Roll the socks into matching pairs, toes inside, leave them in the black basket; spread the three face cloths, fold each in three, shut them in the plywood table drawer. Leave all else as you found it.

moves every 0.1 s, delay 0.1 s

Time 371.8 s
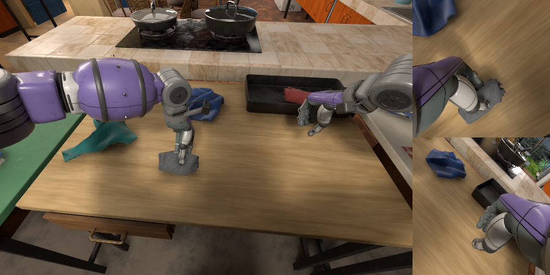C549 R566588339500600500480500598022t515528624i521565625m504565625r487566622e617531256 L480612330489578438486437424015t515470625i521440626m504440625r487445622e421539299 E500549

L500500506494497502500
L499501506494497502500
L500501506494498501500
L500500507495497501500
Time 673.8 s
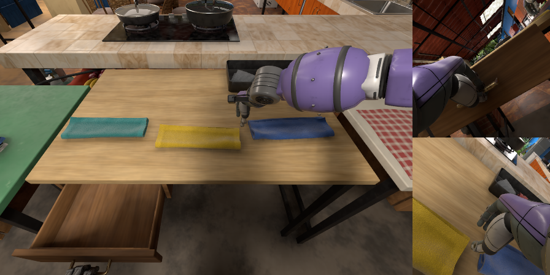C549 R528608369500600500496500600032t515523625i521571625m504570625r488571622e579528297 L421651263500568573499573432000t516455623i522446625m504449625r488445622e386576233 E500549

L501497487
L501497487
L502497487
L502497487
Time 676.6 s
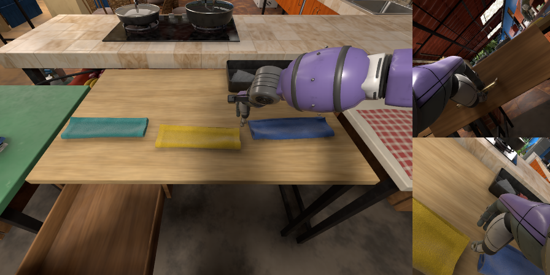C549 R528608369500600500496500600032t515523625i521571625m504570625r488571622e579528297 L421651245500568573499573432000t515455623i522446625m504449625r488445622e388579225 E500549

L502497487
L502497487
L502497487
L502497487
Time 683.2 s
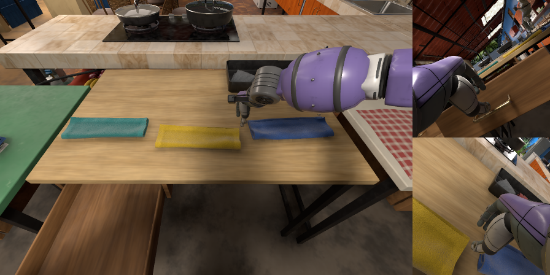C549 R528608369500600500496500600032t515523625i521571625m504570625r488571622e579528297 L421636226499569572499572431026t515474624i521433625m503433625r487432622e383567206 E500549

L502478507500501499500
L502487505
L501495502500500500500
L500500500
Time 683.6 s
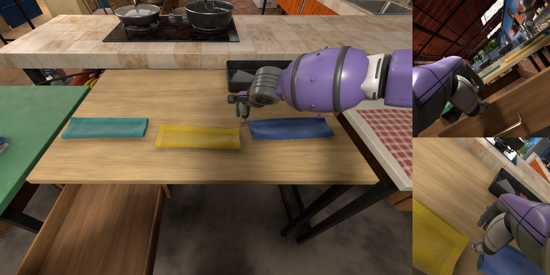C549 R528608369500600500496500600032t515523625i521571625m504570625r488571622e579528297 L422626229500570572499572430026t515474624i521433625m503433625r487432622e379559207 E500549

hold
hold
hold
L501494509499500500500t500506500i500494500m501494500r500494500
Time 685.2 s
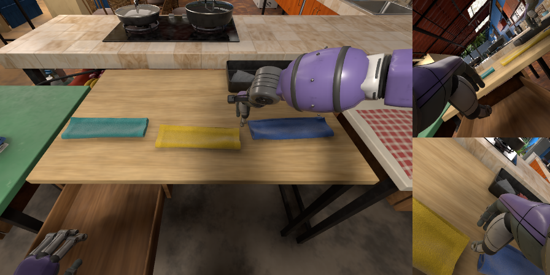C549 R528608369500600500496500600032t515523625i521571625m504570625r488571622e579528297 L427615275504580560491560421040t515481624i521426626m504426625r487425622e371537227 E500549

L509493542493507503500
L509493539493507503500
L509493537493507502500
L509493535494509502500
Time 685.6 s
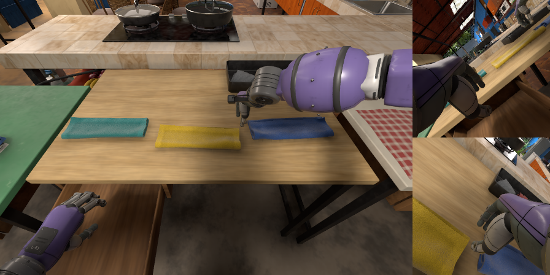C549 R528608369500600500496500600032t515523625i521571625m504570625r488571622e579528297 L431613290506585552481552417040t515481624i521426626m504426625r487425622e370534230 E500549

L508493532495511503500
L508493532496513504500
L509493530496513504500
L509493529496513504500
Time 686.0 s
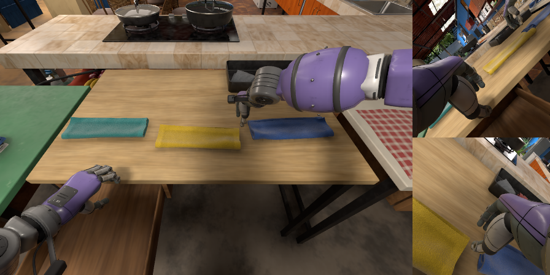C549 R528608369500600500496500600032t515523625i521571625m504570625r488571622e579528297 L435610305509590543465544417040t515481624i521426626m504426625r487425622e370533232 E500549

L509493527495512504500
L509494525496512503500
L509494523497512503500
L508494522497511503500
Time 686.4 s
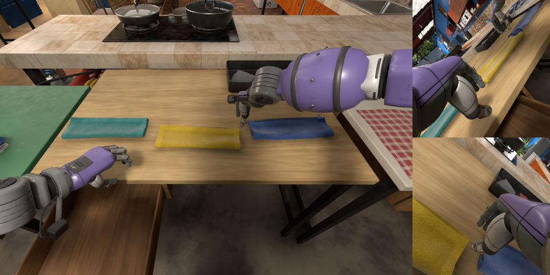C549 R528608369500600500496500600032t515523625i521571625m504570625r488571622e579528297 L439607317511593535448536423040t515481624i521426626m504426625r487425622e371540234 E500549

L508495521496511503500
L507496521496511503500
L506496521496512504500
L506496519497512503500
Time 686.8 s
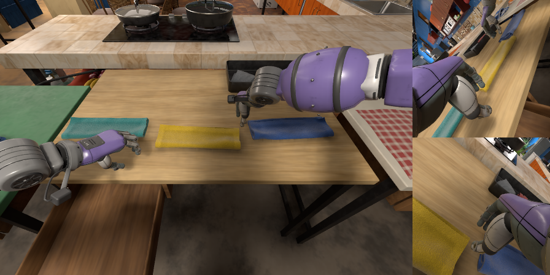C549 R528608369500600500496500600032t515523625i521571625m504570625r488571622e579528297 L442605326512595528434529431040t515481624i521426626m504426625r487425622e373545243 E500549

L506497518498512502500
L505498517499511502500
L504498516500511501500
L503498515501511501500
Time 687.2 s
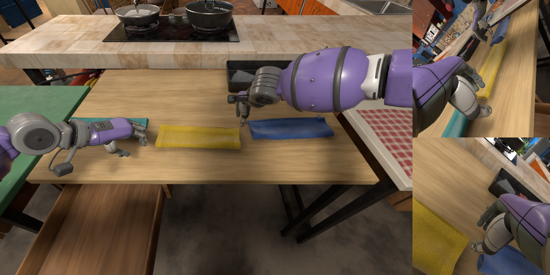C549 R528608369500600500496500600032t515523625i521571625m504570625r488571622e579528297 L445603334513596523422524443040t515481624i521426626m504426625r487425622e377549252 E500549

L503499514501510501500
L503499513500510501500
L502499513500509501500
L502499512501508501500
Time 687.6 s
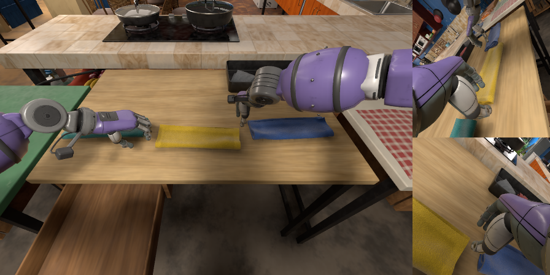C549 R528608369500600500496500600032t515523625i521571625m504570625r488571622e579528297 L446603340515597521413523456040t515481624i521426626m504426625r487425622e381552259 E500549

L502500510501508501500e508502514
L501500509500508501500
L501499508500507501500
L501500506500504501500
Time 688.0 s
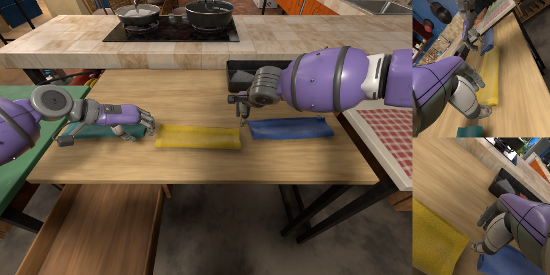C549 R528608369500600500496500600032t515523625i521571625m504570625r488571622e579528297 L447603345517597520408523467040t515481624i521426626m504426625r487425622e384554265 E500549

hold
L500500500
hold
hold
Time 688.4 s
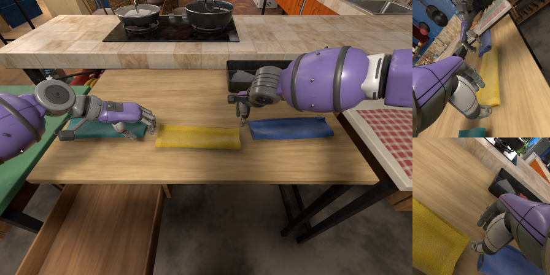C549 R528608369500600500496500600032t515523625i521571625m504570625r488571622e579528297 L447602346517597519407522471040t515481624i521426626m504426625r487425622e386554267 E500549

R499500500
R496501498499501503500 L500500500500501500500
R489503496497503508500
R482504493496505512500
R475504490494507517500
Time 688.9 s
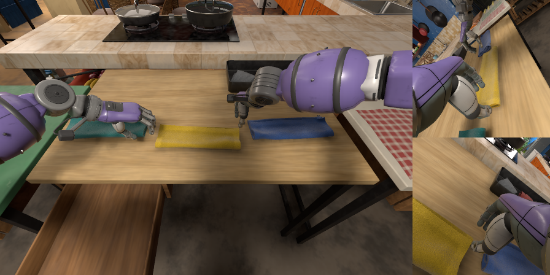C549 R525609368494600498498502600032t515523625i521571625m504570625r488571622e579529297 L447602346517597519407522471040t515481624i521426626m504426625r487425622e386554267 E500549

R469503489492509522500
R463501487489512527500
R459496487486515531500
R458490488484517534500
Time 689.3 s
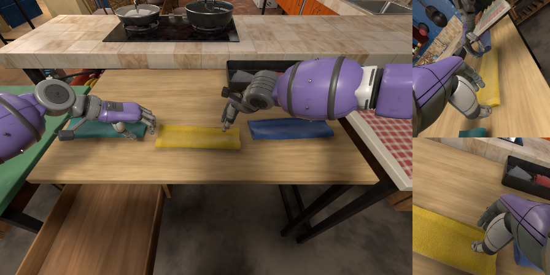C549 R508609362457589488511519598032t515523625i521571625m504570625r488571622e579537296 L447602346517597519407522471040t515481624i521426626m504426625r487425622e386554267 E500549

R457484489482520539500
R461477493479523542500
R467470499475525545500
R476464506472527547500e505531489
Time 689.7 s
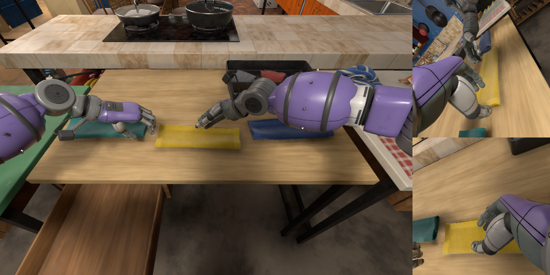C549 R490601359415552488519550584032t515523625i521571625m504570625r488571622e580544295 L447602346517597519407522471040t515481624i521426626m504426625r487425622e386555267 E500549

R489461513469528549500e506533486
R505460520466529552500e506532484
R523462528463532556500e507532481
R540471533462532556500
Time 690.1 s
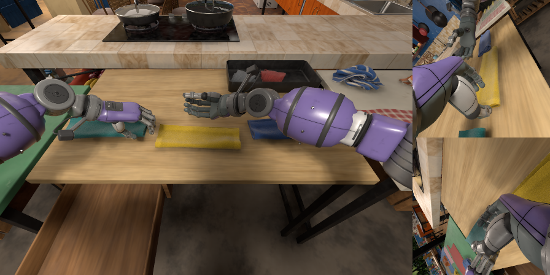C549 R485581365405480522492589546032t515523625i521571625m504570625r488571622e583558289 L447602346517597519407522471040t515481624i521426626m504426625r487425622e386554267 E500549

R550481534464530556500
R543492528473524544500
R523501519482518528500
R501505514490512513500e491498507
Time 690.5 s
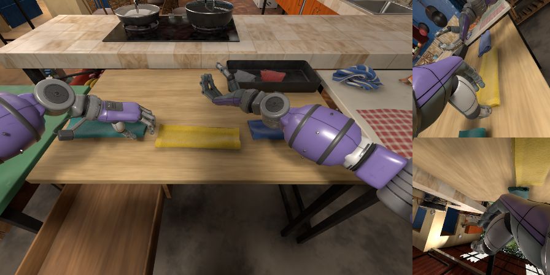C549 R505571381457449575437576516032t515523625i521571625m504570625r488571622e584569281 L447602346517597519407522471040t515481624i521426626m504426625r487425622e386554267 E500549

R484509510494507501500e485495513
R477513508495505493500e483491516
R478516506494504490500e484488517
R482518505492504490500e486487515
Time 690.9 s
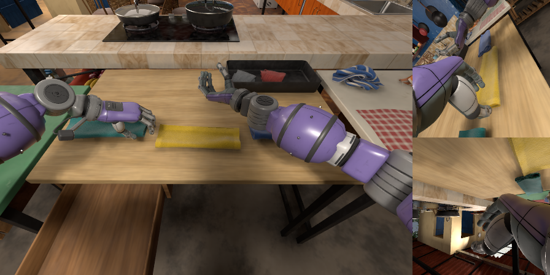C549 R502575387472455585434573516032t515523625i521571625m504570625r488571622e579567286 L447602346517597519407522471040t515481624i521426626m504426625r487425622e386554267 E500549

R486520502489505492500e488488513
R489521498485505494500e489489511
R492522495482505495500e491490508
R496522492479505497500e493492507
